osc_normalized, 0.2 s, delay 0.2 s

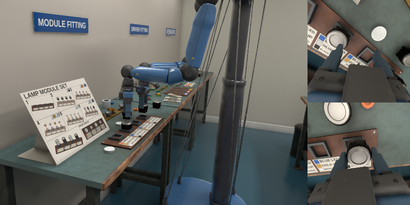R 400 19 889, 0 -1 -100, -14 -99 1, 59. L 456 206 891, 0 1 -100, 33 -94 -1, 74. Base. Camera 134 1548 1314, 13 -96 -25, -99 -14 4

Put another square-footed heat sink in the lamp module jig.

[0.002, 0.006, 0.002, 0.000, 0.000, 0.000, 0.00, 0.000, 0.000, 0.000, 0.000, 0.000, 0.000, -0.58, 0.000, 0.000, 0.000]
